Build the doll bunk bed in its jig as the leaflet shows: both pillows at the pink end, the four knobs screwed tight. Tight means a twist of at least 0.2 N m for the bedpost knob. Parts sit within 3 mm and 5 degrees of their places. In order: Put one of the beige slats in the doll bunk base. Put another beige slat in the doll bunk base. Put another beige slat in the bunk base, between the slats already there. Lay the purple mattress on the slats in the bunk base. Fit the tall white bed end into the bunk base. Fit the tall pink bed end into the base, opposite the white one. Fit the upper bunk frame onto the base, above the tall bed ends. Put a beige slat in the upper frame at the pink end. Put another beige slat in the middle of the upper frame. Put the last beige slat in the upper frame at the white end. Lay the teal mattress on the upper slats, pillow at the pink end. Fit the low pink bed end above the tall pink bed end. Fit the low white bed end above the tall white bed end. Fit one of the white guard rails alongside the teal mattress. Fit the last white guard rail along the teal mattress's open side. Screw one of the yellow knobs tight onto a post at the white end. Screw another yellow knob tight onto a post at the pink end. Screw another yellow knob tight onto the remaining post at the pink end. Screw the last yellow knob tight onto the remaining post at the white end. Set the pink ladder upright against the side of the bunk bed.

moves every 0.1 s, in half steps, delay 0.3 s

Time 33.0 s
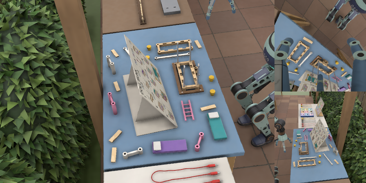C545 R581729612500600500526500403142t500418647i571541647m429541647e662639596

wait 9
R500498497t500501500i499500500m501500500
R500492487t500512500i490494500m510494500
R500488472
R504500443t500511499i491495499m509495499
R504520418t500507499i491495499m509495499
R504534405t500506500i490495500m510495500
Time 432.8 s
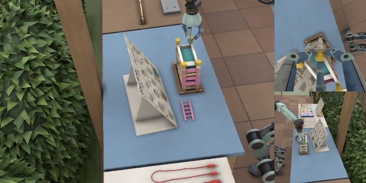C545 R545744579500600500561500421025t500479647i517510647m482510647e609654527

R502502499500528500500t500506497i493496496m507495496
R500502500500550500500t500510495i490495494m509494494
R500500500500578500500t500509496m509494495
R500500500500604500500i491497496
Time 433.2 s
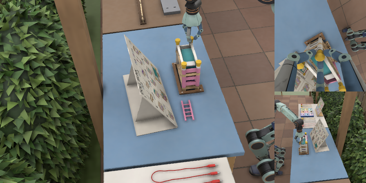C545 R545744578500600500551500414022t500479647i516508647m483510647e609654526

R500500500498614501500t500509496i490496495m510492495
R498500501498618501500t500510496i489495494m511491494
R498502501500616500500t500511495i487494493m512491493
R500502500500616500500m512490493
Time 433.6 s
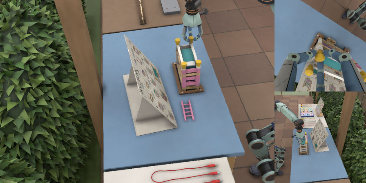C545 R545745578500600500483500402021t500481646i515508646m484510646e609654527

R500502500500616500500
R500502503498618501500
R500500503498618501500
R501500502500620500500
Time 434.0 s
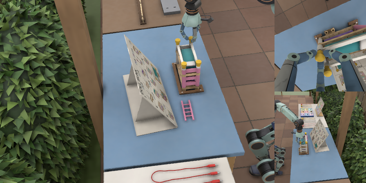C545 R545745578500600500419500441021t500481646i515509646m484510646e609655526

R501502502500618500500
R501502502500618500500
R501500502498618501500
R501502502498616501500
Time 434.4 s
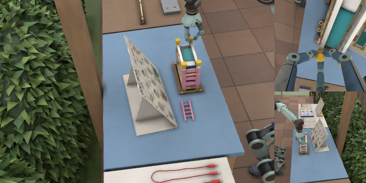C545 R544745578500600500406500534021t500481646i515509646m484510646e609655527

R501502502500616500500i487495494m511489494
R503500500500618500500
R503502500500616500500
R503502500500618500500
